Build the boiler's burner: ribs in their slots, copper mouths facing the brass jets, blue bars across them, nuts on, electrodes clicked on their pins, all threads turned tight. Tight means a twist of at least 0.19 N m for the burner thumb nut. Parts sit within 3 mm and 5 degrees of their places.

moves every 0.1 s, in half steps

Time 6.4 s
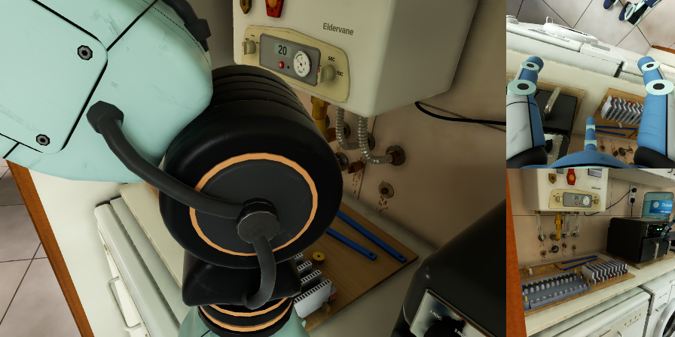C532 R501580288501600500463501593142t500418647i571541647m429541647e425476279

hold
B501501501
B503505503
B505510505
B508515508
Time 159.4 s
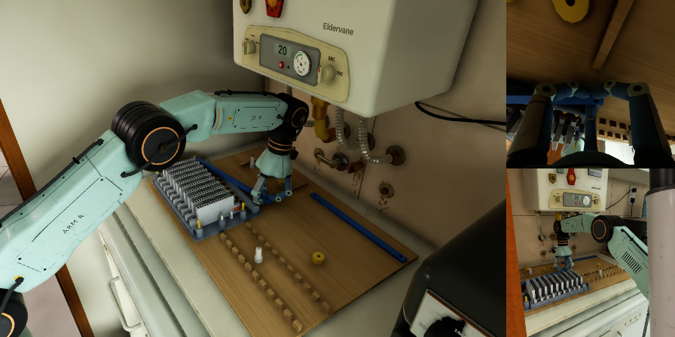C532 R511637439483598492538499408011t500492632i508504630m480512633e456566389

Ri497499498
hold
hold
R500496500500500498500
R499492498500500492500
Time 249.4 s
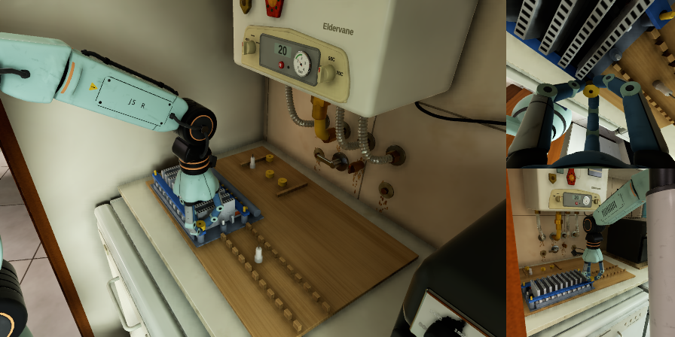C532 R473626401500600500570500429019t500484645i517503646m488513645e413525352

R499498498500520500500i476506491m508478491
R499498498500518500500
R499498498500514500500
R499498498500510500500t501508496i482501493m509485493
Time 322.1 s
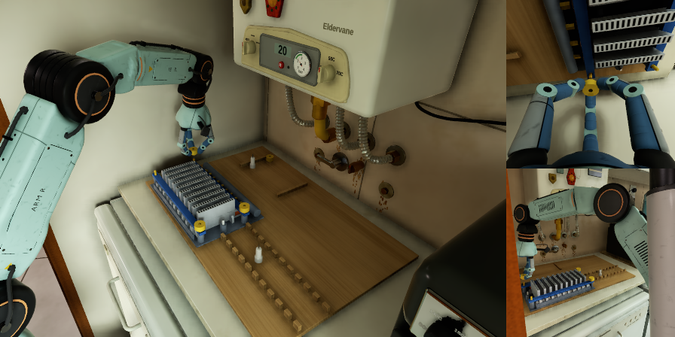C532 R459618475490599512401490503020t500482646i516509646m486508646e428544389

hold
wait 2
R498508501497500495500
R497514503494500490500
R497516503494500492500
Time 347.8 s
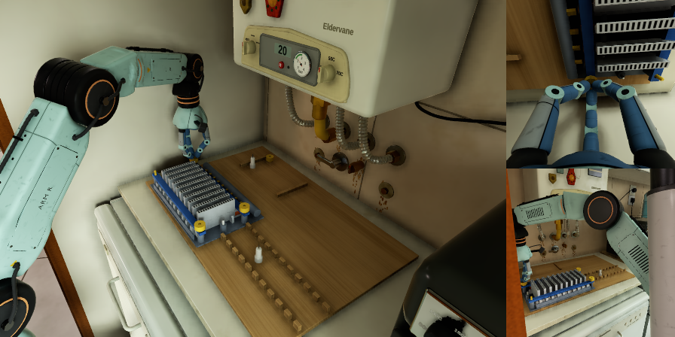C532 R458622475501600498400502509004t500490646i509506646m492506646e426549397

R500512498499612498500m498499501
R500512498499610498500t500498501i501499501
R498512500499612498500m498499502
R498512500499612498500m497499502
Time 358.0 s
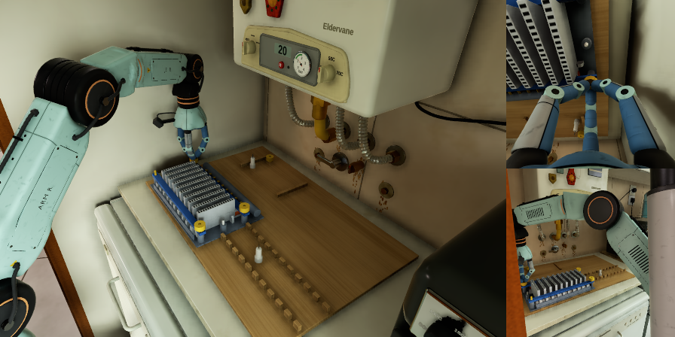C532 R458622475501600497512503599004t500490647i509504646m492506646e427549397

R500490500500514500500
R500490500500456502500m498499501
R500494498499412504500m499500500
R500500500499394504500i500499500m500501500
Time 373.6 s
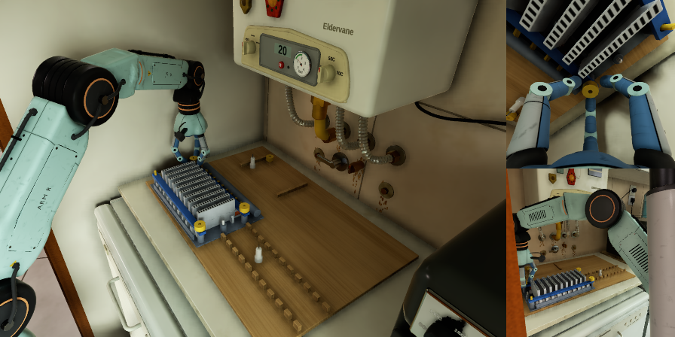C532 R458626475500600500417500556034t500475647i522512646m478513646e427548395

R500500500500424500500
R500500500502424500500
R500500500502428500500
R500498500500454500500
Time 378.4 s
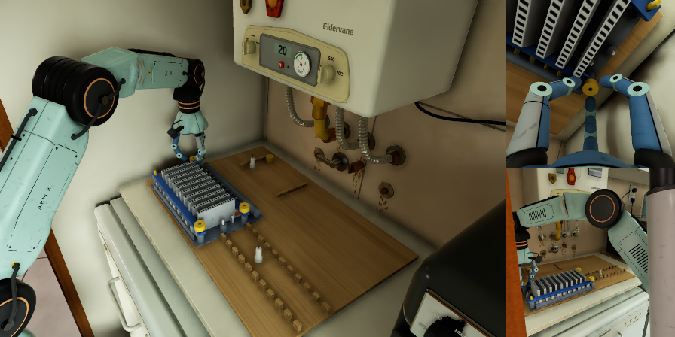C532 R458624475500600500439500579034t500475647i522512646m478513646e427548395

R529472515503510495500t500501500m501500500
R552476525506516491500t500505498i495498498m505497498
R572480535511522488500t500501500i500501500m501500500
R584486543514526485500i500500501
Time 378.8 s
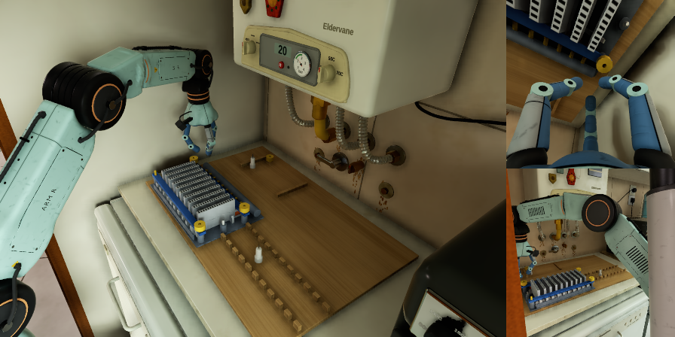C532 R469619480506600505448499586029t500478646i520511645m481511646e429552398

R588492543514528483500m498501501
R588500543516530483500
R590506544518532484500
R589512542522538487500
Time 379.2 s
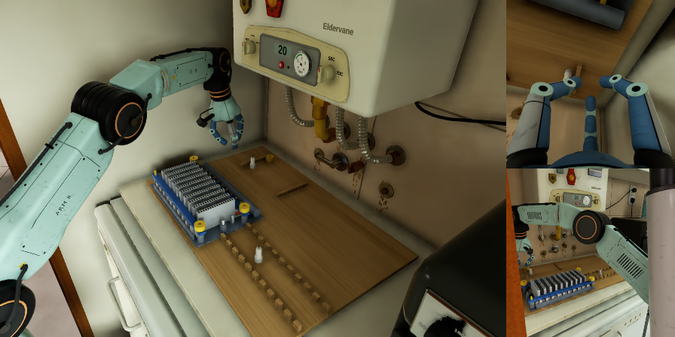C532 R488618490519597513469493595032t500476647i521512647m479512646e435563405

R587518539525544489500
R586528528531554499500
R582536517533560508500
R569534502533558516500
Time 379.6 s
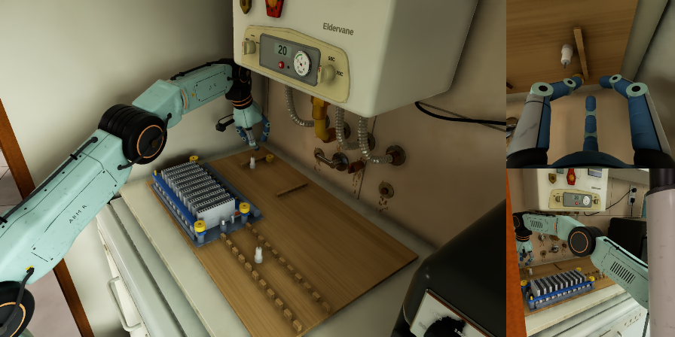C532 R505622496527594523501476597032t500476647i521512647m479512646e443576409

R553532494528550521500
R535522492521536517500
R522516495514522511500
hold
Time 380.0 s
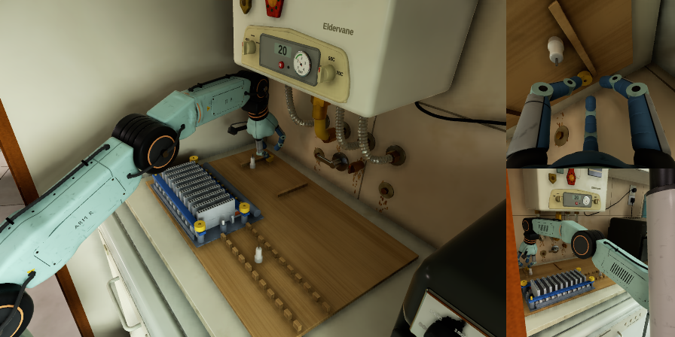C532 R515628495524592531535462586032t500476647i521512647m479512646e448579406

R502500499501502502500
hold
R500502500
hold
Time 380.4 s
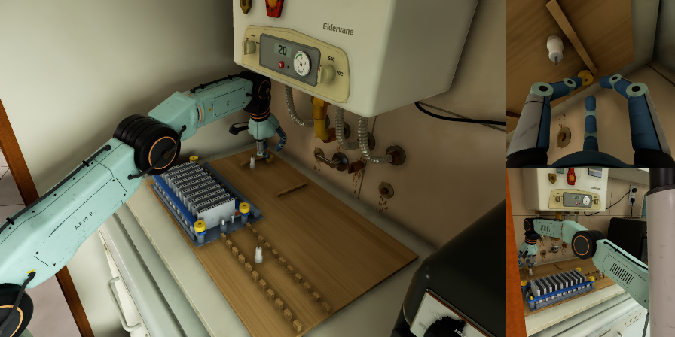C532 R516628495523592532538462584032t500476647i521512647m479512646e449579406

hold
hold
R500506500
R499512498
R500520498
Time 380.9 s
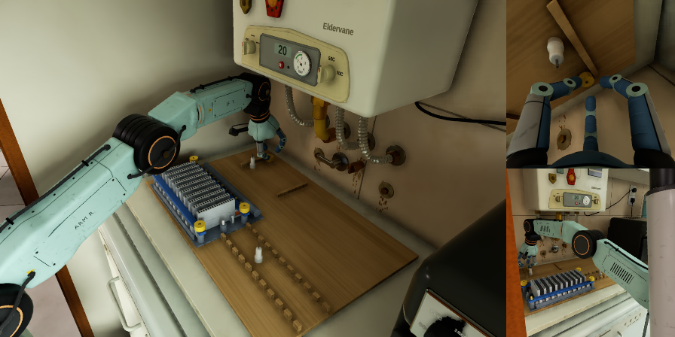C532 R515630495523592532537462584032t500476647i521512647m479512646e449578406

R500524498
R500520500
R500512500
R500506500
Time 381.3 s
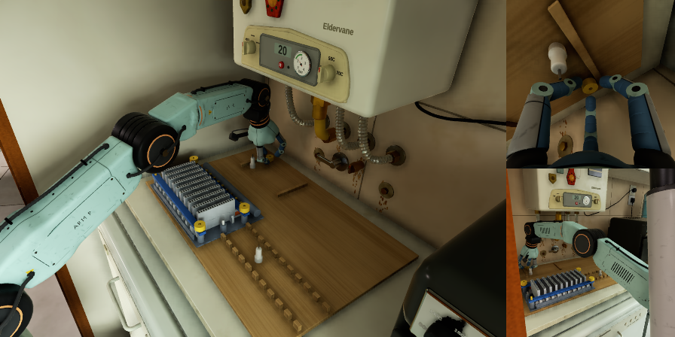C532 R515634494523592532537462584032t500477646i521512647m479512646e449578406

hold
Rt500498501
Rt500503501i495497500m504498500
Rt500504501
Rt500505500m504497500
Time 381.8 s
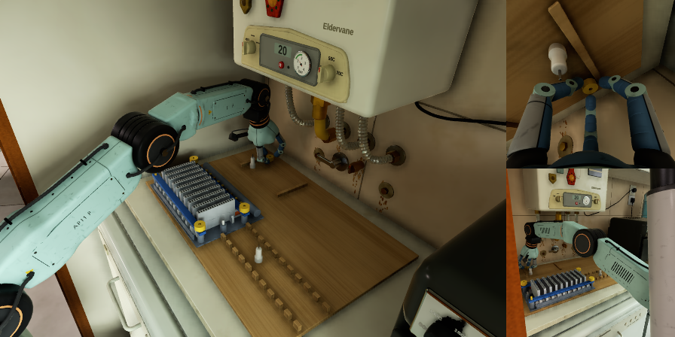C532 R515634495523592532537461584027t500480647i519511647m482511647e449577405

Rt500506499i495496499m504497500
Rt500506499i495496499m504497500
Rt500500499i495496500m500500499
Rt500503498i495496497m505497497
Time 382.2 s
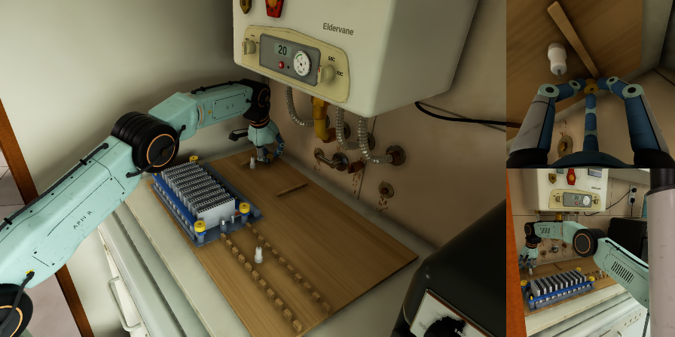C532 R515633495523592532537461584022t500483647i516510648m483510647e449577405

Rt500506497i492495496m508495496
Ri494495496
hold
Rm504496498
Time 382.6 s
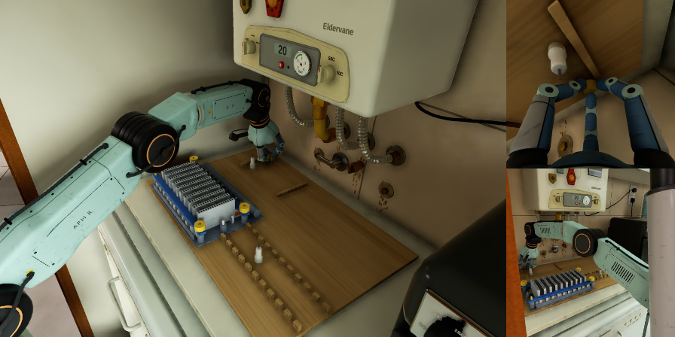C532 R515633494523592532537461584017t500484646i514510646m486509646e449577405

Rt500505498i494495496m505495497
Rt500506498i492494496m507494497
Rt500505498i494495497m505496497
Rt500502499i498499499m502499499
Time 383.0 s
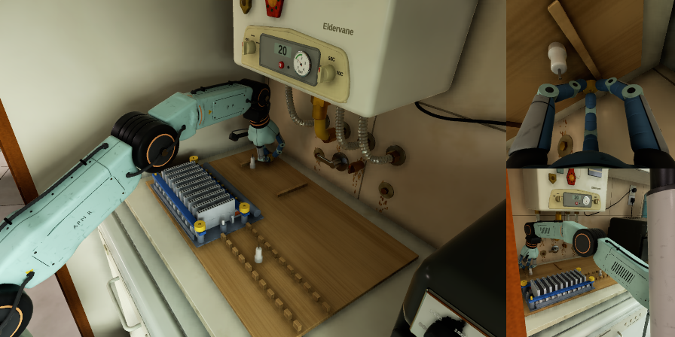C532 R515633494523592532537461584017t500485646i514509646m486509646e448577405

Rt500499500i501501500m499501500
Rt500497500i503502500m498502500
R500506500
hold
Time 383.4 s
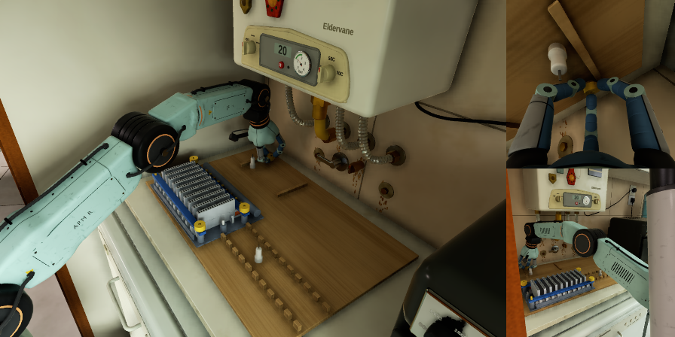C532 R515634494523592532537461584022t500482646i516511646m484511646e449577405

Ri501500501
R502502500501502504500m499499500
R502500500504502509500
R503500497502502509500i502500501
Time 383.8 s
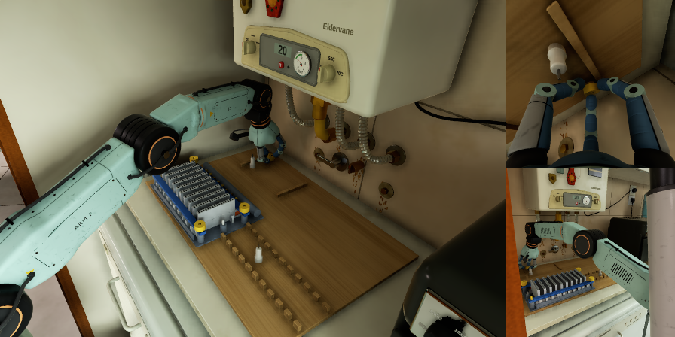C532 R516634495520592533539461583023t500482646i516511646m483511646e450579405

R502502490499504504500i501500500
R501502486498508501500
R501502478498512501500
R501502471495516503500
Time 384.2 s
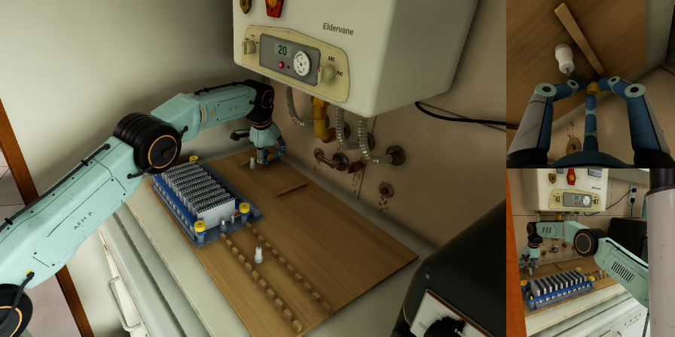C532 R516634491520593531545463581024t500482646i518512646m483510646e449576404

R500500467493518504500t500499500i499499500m501500500
R497500469492520506500
R493502468492524508500
R493502470489524510500i499499499m502499500
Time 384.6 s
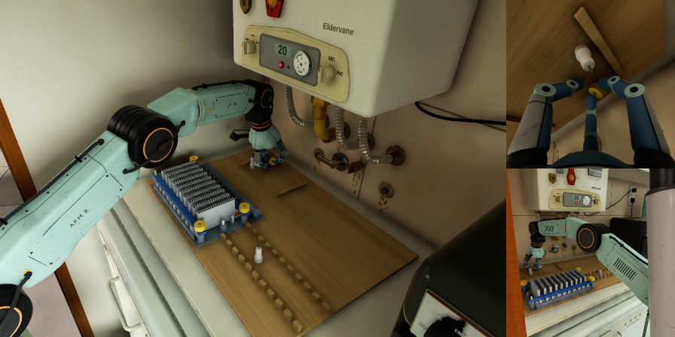C532 R516634485520595524556469576025t500481646i518512647m483511646e449572402

R490502471489522512500i498499499
R492504473489520512500
R491502477491518510500m502499499
R493502484494512509500t500499500i500499500m499500500
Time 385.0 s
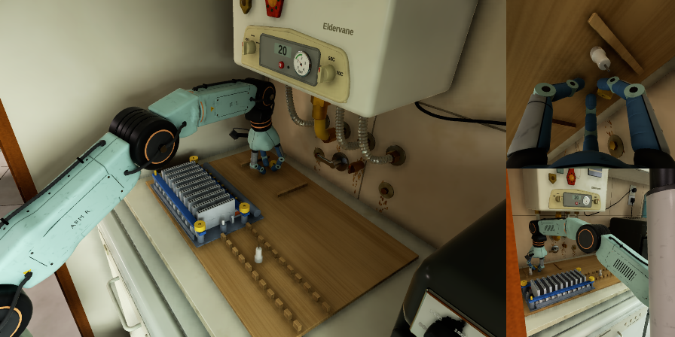C532 R514635479515598514570479568022t500481646i516511646m484510646e449574402

R496502491495508505500i501500500
hold
hold
R500500500t500499501
hold
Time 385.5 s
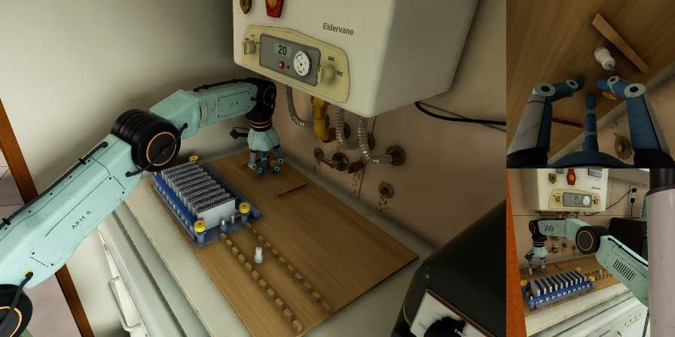C532 R513635477513599511574483565023t500481646i517511646m483510646e450575403

hold
R501494502501488496500t500495501i503502500m497502500
R503488507502474492500
R505486514499458485500
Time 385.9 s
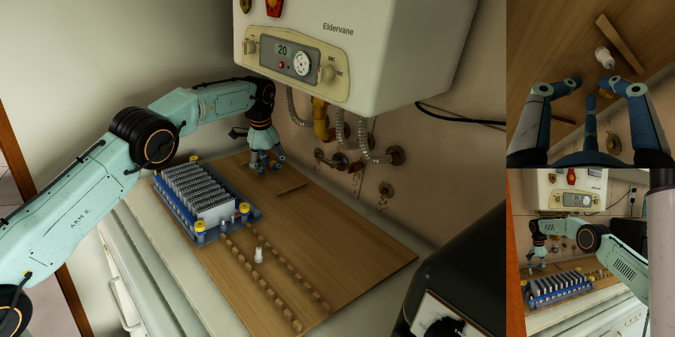C532 R513634477515598513567481571029t500477647i519512646m481511646e449573402

R506488520498450481500t500499500i501500501m498501501
R501492523499462485500i501500501
R497498520500480492500
R494502517501492494500
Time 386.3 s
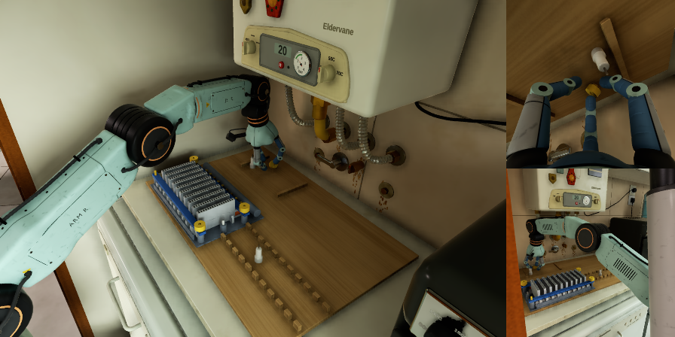C532 R514632482521596516544476587032t500476647i521512647m480512647e448572403

R492504517
R493502513502500499500
R496502509
R499496506502504499500
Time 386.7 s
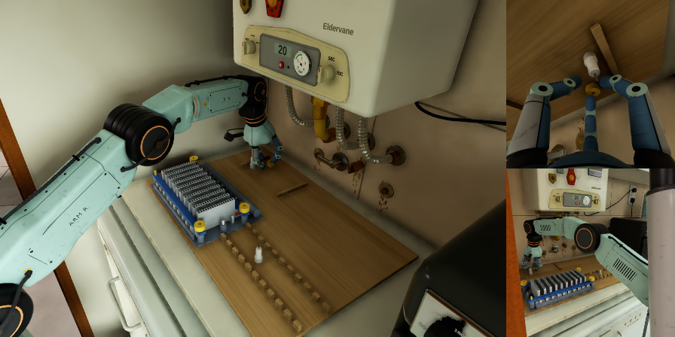C532 R512632485522596518543474587032t500476647i521512647m479512647e447572404

R503492503502508499500
R508486502504520501500
R512486503508532502500
R516488504510544500500
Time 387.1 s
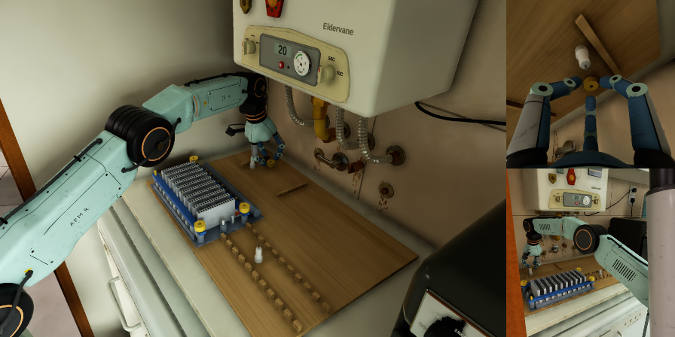C532 R514630485525595518558470576032t500476647i521512647m479512647e447573404

R516492504513548499500
R511498505511538498500
R508498502506524499500
R504500501
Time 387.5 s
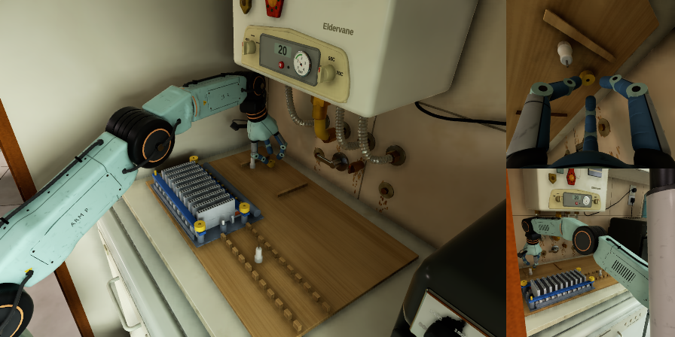C532 R517629486530594517574466558032t500476647i521512647m479512647e447575405

hold
R500500500500500500500
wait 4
R500502500501496502500
R500508500501492504500
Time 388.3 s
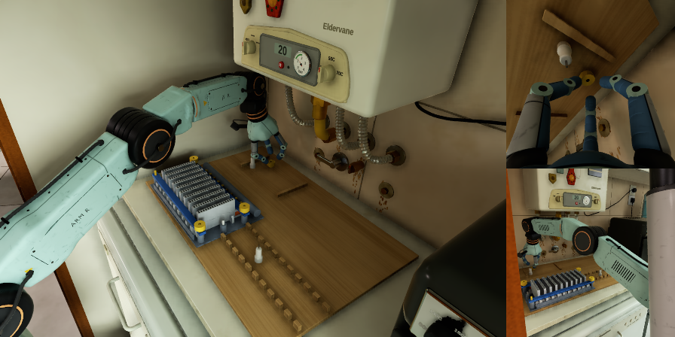C532 R517629486529594518574466558032t500476647i521512647m479512647e447575405

R502514500500490508500
R500520502500488508500
R500522502501488506500
R500518500499492506500
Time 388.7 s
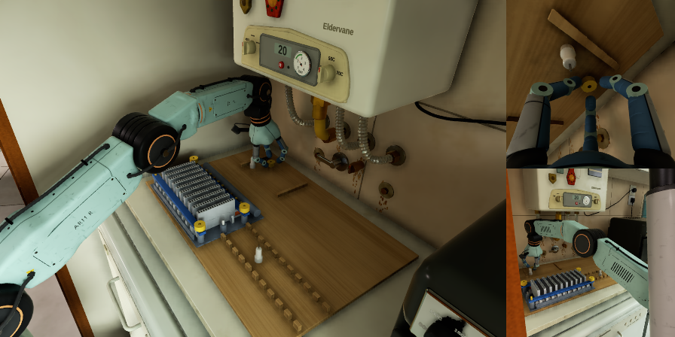C532 R516633486523595520571470564032t500476647i521512647m479512647e449578405

R502512500
R502510500
hold
hold
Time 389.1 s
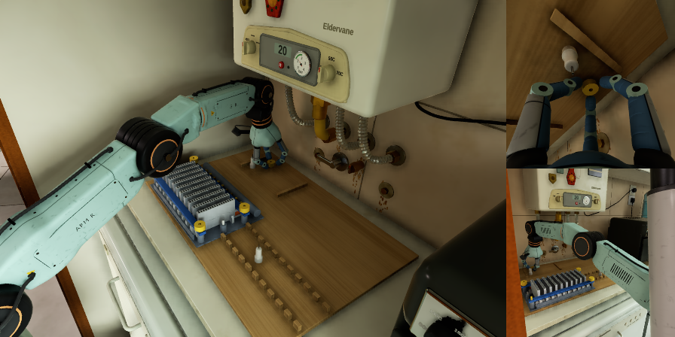C532 R516634486521596520570471565031t500477646i521512647m479512647e450581406

Rt500503501i495497500m505497500
hold
Rt500504501i495497500m505497500
Ri495497499m505497499
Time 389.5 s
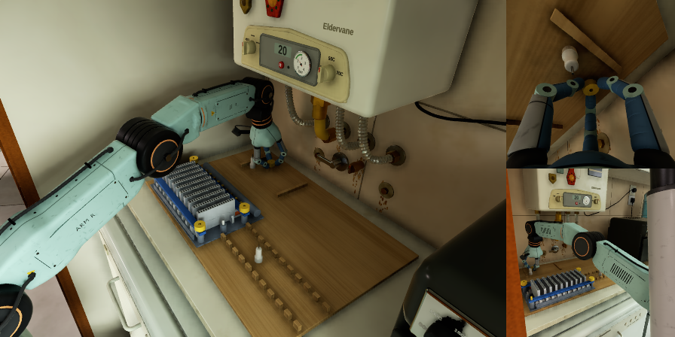C532 R516634486521596520570471565023t500481647i517510647m483510647e450581406

Rt500503498i495497497m505497497
Rt500508496i488493493m512493493
Rt500513494i483490490m518490490
Rt500513494i483490490m518490490
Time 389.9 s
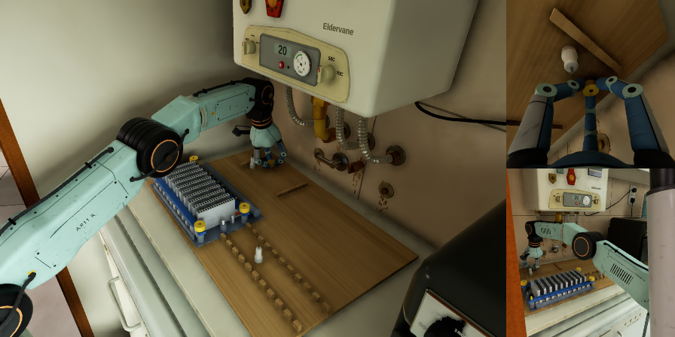C532 R516635486521596520570471565020t500482646i516509646m484509646e450581406

hold
Ri483491491
hold
R500502500
hold
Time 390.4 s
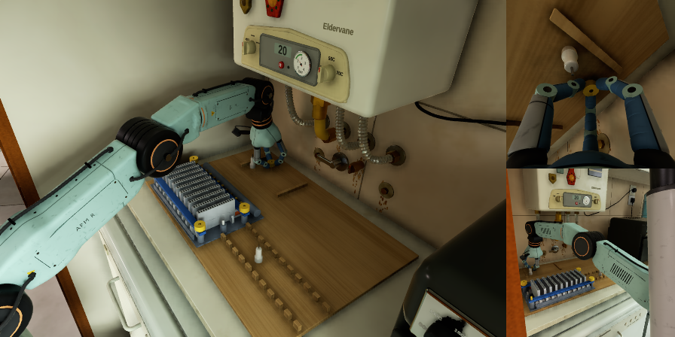C532 R516635486521596520570471565020t500483646i515509646m484509646e450580406

hold
R499498498502502500500
R496492493504506501500
R487482478510514500500
